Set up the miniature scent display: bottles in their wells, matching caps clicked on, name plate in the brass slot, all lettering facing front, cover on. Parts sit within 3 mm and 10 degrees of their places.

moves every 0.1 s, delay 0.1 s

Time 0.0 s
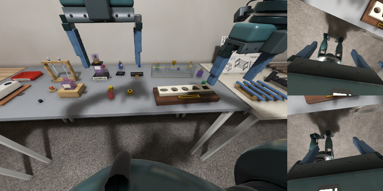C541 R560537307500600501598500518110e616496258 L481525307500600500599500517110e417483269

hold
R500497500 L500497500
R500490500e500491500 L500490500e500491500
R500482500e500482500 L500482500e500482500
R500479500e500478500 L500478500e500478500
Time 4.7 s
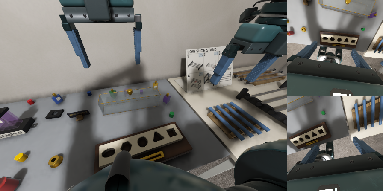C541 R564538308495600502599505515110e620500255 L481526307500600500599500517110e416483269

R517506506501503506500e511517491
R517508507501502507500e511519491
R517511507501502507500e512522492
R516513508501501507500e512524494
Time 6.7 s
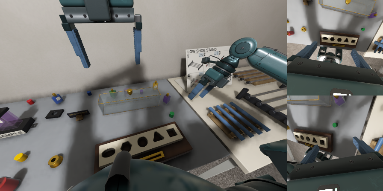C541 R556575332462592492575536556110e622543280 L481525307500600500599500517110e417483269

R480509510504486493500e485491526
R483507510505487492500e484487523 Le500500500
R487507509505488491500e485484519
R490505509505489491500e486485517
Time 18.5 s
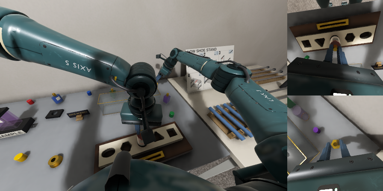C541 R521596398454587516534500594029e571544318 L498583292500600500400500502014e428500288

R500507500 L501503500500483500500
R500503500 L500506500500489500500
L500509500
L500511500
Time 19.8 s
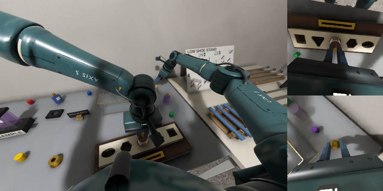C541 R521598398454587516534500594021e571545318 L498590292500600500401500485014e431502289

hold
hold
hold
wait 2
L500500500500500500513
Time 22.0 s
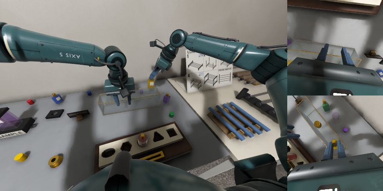C541 R508569363453587512525500597014e592529310 L475583330499600507401500485041e415507287

R480498446500496500500 L471503547503499501500
R481497446500496500500 L471503547503500501500
R481498447499496500500e502491497 L471502547503500501500
R481498447499496500500e497489499 L471503547504500500500
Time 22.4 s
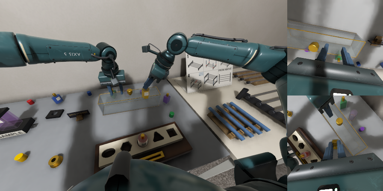C541 R499567337452587510519499598014e596526307 L461584353498599512401500485041e414515290

R481498447499496500500e495491501 L471504547504500500500
R481497447500497500500e491491503 L474508543503500501500
R481498447500497500500e487487504 L479512535503500501500
R481499447500496500500 L487515523
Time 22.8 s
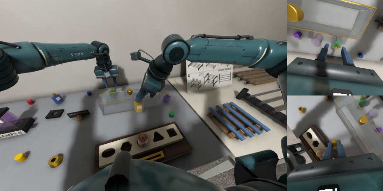C541 R490566315452587508515499599014e592521308 L450588371497599516401500485041e419523295

R481499446499496500500 L494513512
R482504448499496500500 L499510505
R483513451500497500500 L500507502
R486522462500497500500e472495510
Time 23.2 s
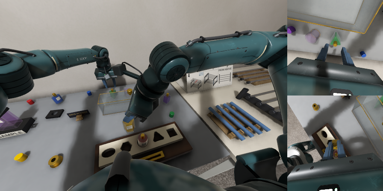C541 R482568292452587505509499600014e581516311 L448592374497599517401500485041e421527296

R492531478e479505509
R498531491499499500500e489512507
R500522497e495511505 L501500500
R500513500
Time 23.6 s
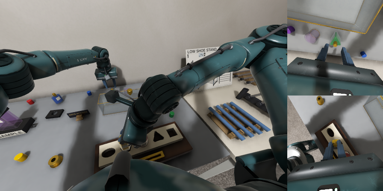C541 R480580286451587503507500600014e574519314 L448592374497599517401500485041e421527296

R500507500
R500503500
hold
hold
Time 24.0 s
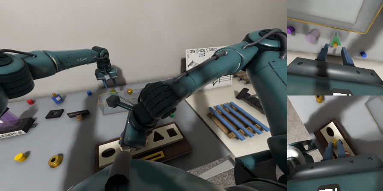C541 R480582286452587503507500600014e574520315 L448592374497599517401500485041e421527296

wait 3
R500502503 L499507502500500500487
R499505504500499499500 L499513503
R499508503 L500516502
R500509501 L500513501
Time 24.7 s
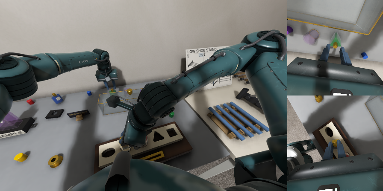C541 R479584287452588503506500600014e574521315 L448597375497599517401500485028e421529297

R500509500 L500509500
R500508500 L500506500
R500508500
R500506500 L500501500
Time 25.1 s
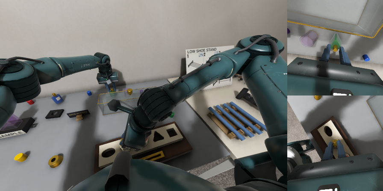C541 R479588287452588503507500600014e573524316 L448599375497599517401500485028e422531297

R500503500
hold
hold
L499500500500500500472
hold
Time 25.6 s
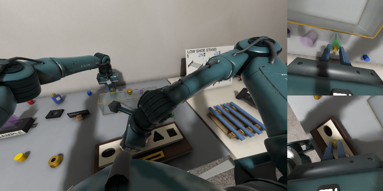C541 R479588287452588503506500600014e573524316 L448600375497599517401500485028e421531297

L500500501
hold
hold
L500500500
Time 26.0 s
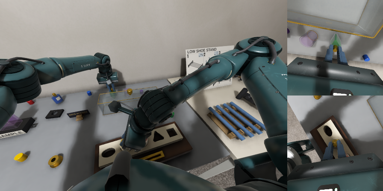C541 R479588287452588503506500600014e573524316 L448599375497599517401500485014e422531297

hold
hold
R500502500500500500513
hold
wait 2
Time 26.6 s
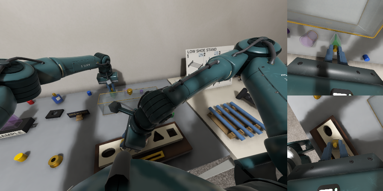C541 R479589287452588503506500600027e573524316 L448599375497599517401500485014e422531297

R500496500 L500496500
R500489500 L500488500500501500500
R503484504500499499514 L500477500500505500500
R509482511500496499500 L500468500500510500500
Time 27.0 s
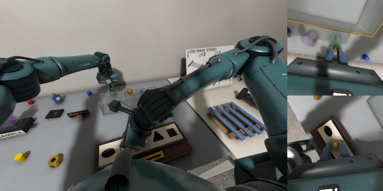C541 R480586287452588503506500600027e574522315 L448596375497599517401500486014e421529297

R514486519500491498500 L501465500500515500500
R518492523500486496500 L502467500500518500500
R520497526500483495500 L502472499500519500500
R520500526500482495500 L502474499500519499500
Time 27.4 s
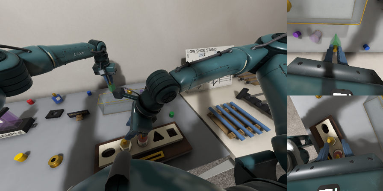C541 R486581296456590496491500600041e585523312 L448582375501599517400500509014e420523296

R521502526501481494500 L503474497500519499500
R521502526502481494500e508503497 L506475494500519500500
R521501527502481495500 L509477489500519500500
R521501527503482495500 L512480486501519500500
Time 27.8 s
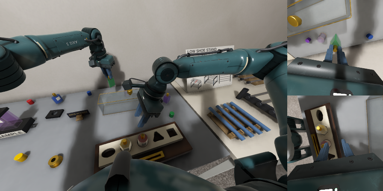C541 R495582307466593487465501594041e590526310 L451572373506599516407500536014e419519294

R521502528503482495500 L515484484500519500500
R520502528504481495500 L516486483500519500500
R521502528504481496500 L517489481500519500500
R521502527504482496500 L517491480500519500500e494491494
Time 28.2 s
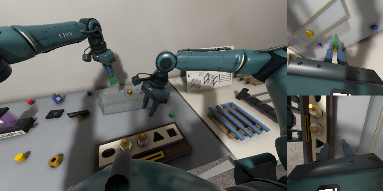C541 R504582319477596483441500581041e591528310 L457565366510598514421500561014e415516291

R521502528504482496500e499498500 L518493480500519500500
R521502529505482496500 L518494480499519500500
R521502529505481496500 L518495479499519500500
R521503529505481496500 L518496479500519500500
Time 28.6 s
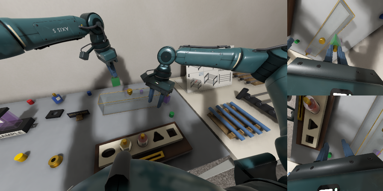C541 R514583331487598484422500562041e590528310 L464562358513599510441500581014e414513290

R520502529505482497500 L518496479500519500500
R520501529505482498500 L518497480500518499500
R520501529505482498500 L518499480500518499500
R520502530506482498500 L518500479500519500500
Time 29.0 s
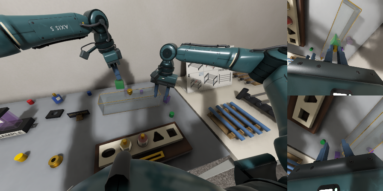C541 R523584343495599488408500539041e590529311 L472561349516598506465500594014e412512289

R520503529506482498500e501499499 L518500479500519500500
R520503529506481499500e500499500 L518500479499519500500
R519505529506482499500e501502500 L517501479499519500500
R518510527505485499500e501504500 L517501480500519500500
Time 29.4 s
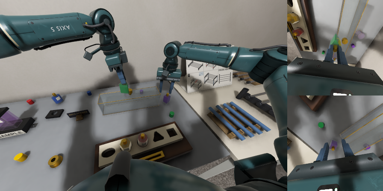C541 R531585356499600496401500513041e590529311 L479561340517599501493500600014e413512290

R514513520504490500500 L518501480500519500500
R507513511502495500500 L518501479500519500500
R503510504501498500500 L517501479500519500500
R500506501 L517501479500519500500
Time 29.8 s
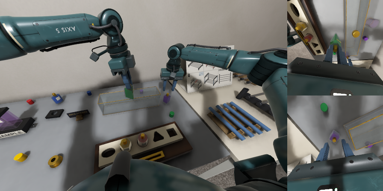C541 R536590363500600500400500500041e590531311 L487562331516599496522500598014e415513291

R500503500 L517502480500518500500e508499503
L517502480500518500500e509498503
L517502480500519500500e510499503
L517502479500519500500
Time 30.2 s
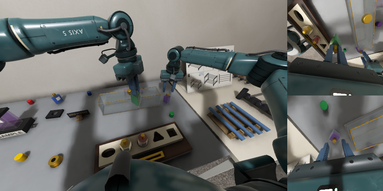C541 R536592363500600500400500500041e591532311 L494563322515599492548500588014e419513292

L517502479500519500500
L517502479500519500500
L517502480499519500500
L517502480499519500500
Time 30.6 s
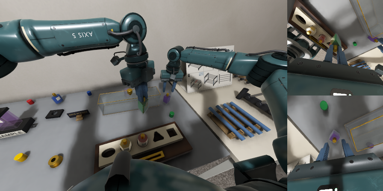C541 R536591363500600500400500500041e591532311 L501564314512599489568500573014e423514293

L517502480500519500500
L517503480500519500500
L516506481500518500500
L516509481500519499500
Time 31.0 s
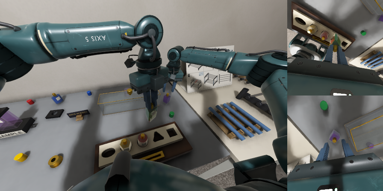C541 R536591363500600500400500500041e591532311 L509565304508599485588501548014e432515296

L514513483500519499500
L512518486500519500500
L508516490500514500500
L503508496500507500500
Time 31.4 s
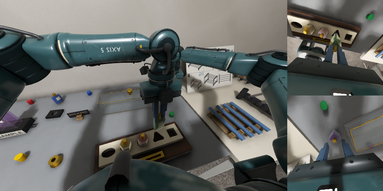C541 R536591363500600500400500500041e591532311 L514570298504599484597500525014e436518297

L500501499
hold
hold
L501513500500505500500
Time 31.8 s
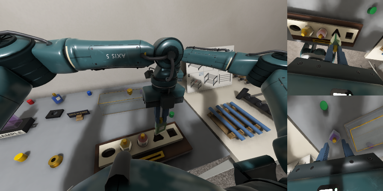C541 R536591363500600500400500500041e591532311 L514573297503599483598500519014e437520297

L501526499500509500500e504511503
L501526499500507500500
L500516499500503500500
L500509499
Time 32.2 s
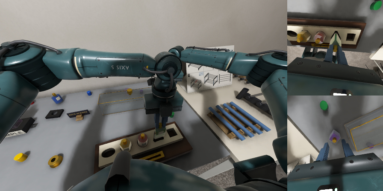C541 R536591363500600500400500500041e591532311 L515582296502599483600500510014e439524298

L500505500
hold
hold
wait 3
R501507500500500500487 L500504500
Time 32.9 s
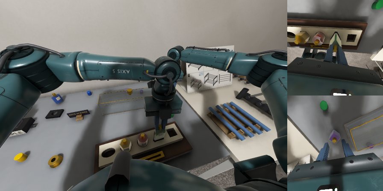C541 R536591363500600500400500500041e591532311 L515583296502599483600500510014e439525299

R501514500 L500508500500501500500
R501516500 L500510500
R501514500 L500510500
R501510500 L500510500
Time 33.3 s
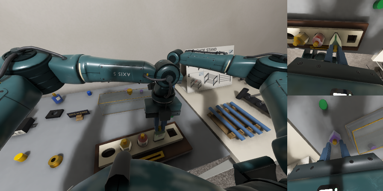C541 R536597363500600500400500500028e591534311 L515587296502599483600500509014e439527299

R500506500 L500509500
L500508500
L500506500
R500500500 L500503500
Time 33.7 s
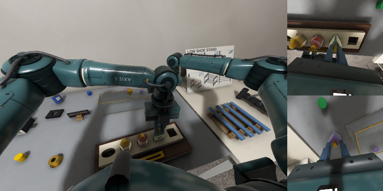C541 R537599363500600500400500500028e591535311 L515590296502599483600500509014e439529299

hold
R500501500500500500472
hold
hold
hold
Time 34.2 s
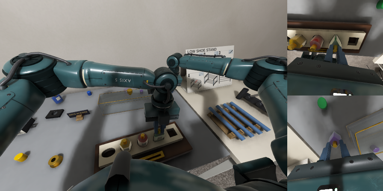C541 R537599363500600500400500500028e591535311 L515591296502599483600500509014e439529299

hold
hold
hold
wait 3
L500501500500500500513
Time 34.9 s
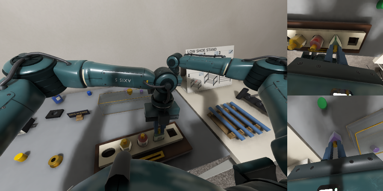C541 R537599363500600500400500500014e591535311 L515591296502599483600500509014e439529299

hold
hold
hold
R500495500 L500496500
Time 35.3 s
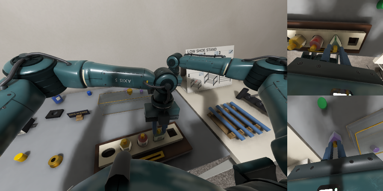C541 R537599363500600500400500500014e591535311 L515591296502599483600500509027e439529299

R500487500500501500500 L500489500
R500477500500505500500 L496482501500499500514
R500469500500512500500 L488479502
R499467500500517500500 L474481504501496500500
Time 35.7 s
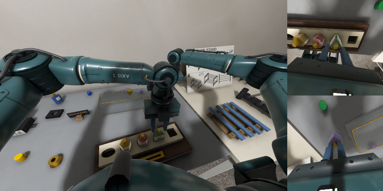C541 R537591363500600500400500508014e591532311 L513584297502599483600500510041e436526299

R499468500500519500500e498484499 L458486506502492500500
R499471499500519500500e499485498 L448492508502489501500
R500470497500519500500e500485497 L444495509502487501500
R499473491500519500500e502487496 L444497508502486501500
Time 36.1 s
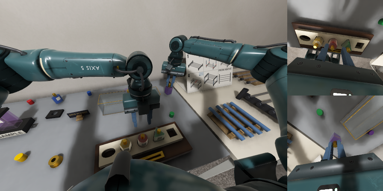C541 R536578363500600500407499536014e591526310 L493580300504599487597500525041e416523294

R499476484500520500500e506488494 L443497508502486501500
R497482478499520500500 L444497508502487501500
R497488474499519500500 L444497509502487501500e456498469
R496492472500519500500 L444497509502487502500
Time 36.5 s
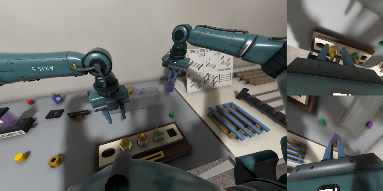C541 R535570354500600500421500561014e594522307 L468579304505599491590499544041e395522282

R497495471500520500500 L444497509502487502500
R497497470499520500500 L444497509502487502500
R497499470499520500500 L443497509501487502500
R496498470499519500500e509495492 L444497509501487502500
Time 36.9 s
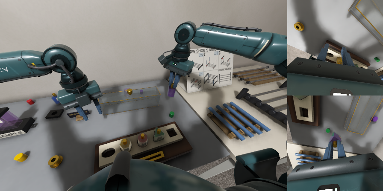C541 R534568341500600500442500581014e599521303 L444578308505600494580500560041e380525268

R496498471500519500500e508494492 L444497509502487502500
R497498470500520500500e507496493 L443497508502486502500
R497498470499520500500e507496493 L444497508502487502500
R497498471499520500500 L444497509501487502500
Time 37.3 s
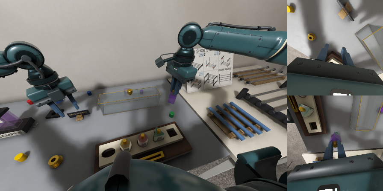C541 R532567329500600500467500594014e602519300 L420576312503600498566500575041e372527254

R496499471499520500500 L443497509501487502500
R496499471500519500500 L447498508501488502500e493502482
R497498470500519500500 L454498507501490502500e496499488
R497500471500520500500 L465497506501494502500
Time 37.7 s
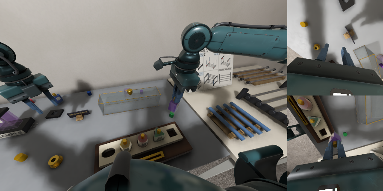C541 R531567316500600501495499600014e604517298 L398575316501600499552500585041e369528247

R497503471499520500500 L476498504501497501500
R497508473499519500500 L487499503
R498514476500520500500 L493500501
R498521482500519500500e498501501 L497500501
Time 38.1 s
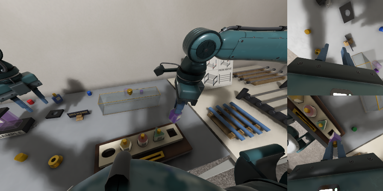C541 R529570305500600501524499597014e605516297 L390575317500600500550500587041e368529245

R499527489499517500500e498505503
R499526495499512500500e498506504
R500520498500507500500
R500512500
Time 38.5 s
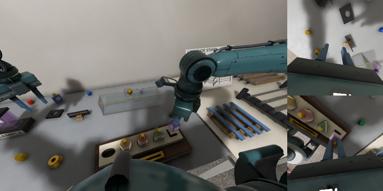C541 R529581302500600500542500591014e604518298 L390575317500600500550500587041e368529245

R500507500
hold
R500501500
hold
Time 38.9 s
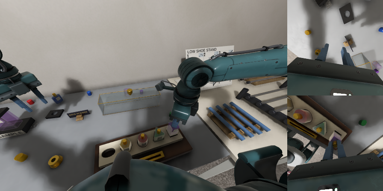C541 R529583302500600500542500591014e604519298 L390575317500600500550500587041e368529245

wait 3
R502503501
R503506502500501500500
R503509502
R501510501
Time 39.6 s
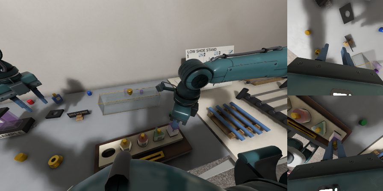C541 R530585303500600500543500590014e605521298 L390575317500600500550500587041e368529245

R500510500
R499509500
R500508500
R500506500
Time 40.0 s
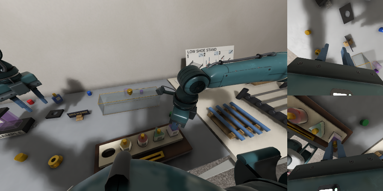C541 R530589303500600500543500590014e605523299 L390575317500600500550500587041e368529245

R500503500
hold
hold
R500501500499500500513
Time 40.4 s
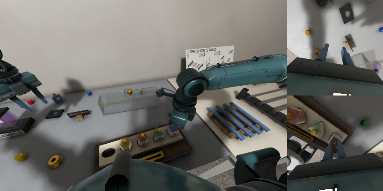C541 R530590303500600500543500590014e604523299 L390575317500600500550500587041e368529245

hold
hold
hold
R500496500
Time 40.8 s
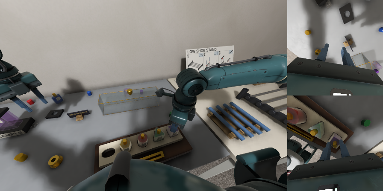C541 R530591303500600500543500590027e604523300 L390575317500600500550500587041e368529245

R500490500
R499484503500500500522
R497480509501501500500
R491482520501503501500e493488502
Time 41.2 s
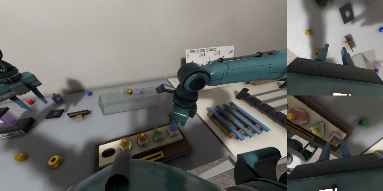C541 R530586304500600500543500590036e605522299 L390575317500600500550500587041e368529245

R485490535501506501500
R481497546501508502500
R480502550501509502500
R480502551502510502500
